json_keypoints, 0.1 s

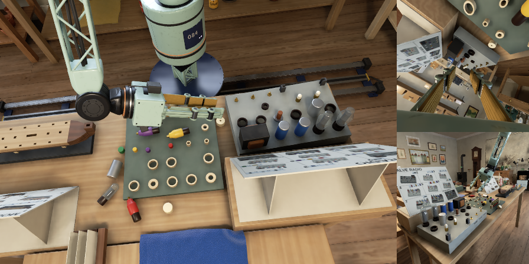R 626 -345 194, 51 76 -40, -85 35 -40, 50. Base. Camera 963 -644 880, -39 27 -88, 68 73 -8
{"arm": {"points": [565.6, -436.4, 242.0, 656.0, -357.1, 207.8, 596.8, -332.5, 179.9]}, "base": [0.0, 0.0, 0.000]}

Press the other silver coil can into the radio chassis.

{"arm": {"points": [552.6, -498.8, 255.0, 631.8, -411.7, 212.9, 570.9, -400.0, 180.7]}}
